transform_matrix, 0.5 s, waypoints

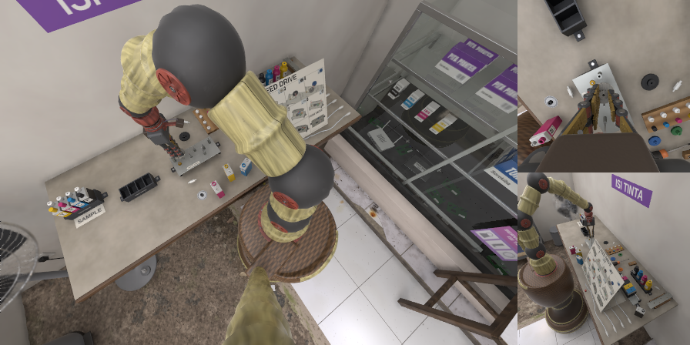R 530 81 956, 0 -1 -100, 83 -56 0, 17. Base. Camera 3 127 1650, 28 -28 -92, -73 -69 -1
matrix: 0.560 0.828 -0.004 0.530 0.828 -0.560 -0.007 0.081 -0.008 0.001 -1.000 0.956; gripper: 0.017
base: 0.000 0.000 0.000

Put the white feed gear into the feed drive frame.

matrix: 0.560 0.828 -0.003 0.530 0.828 -0.560 -0.008 0.082 -0.008 0.001 -1.000 0.938; gripper: 0.000
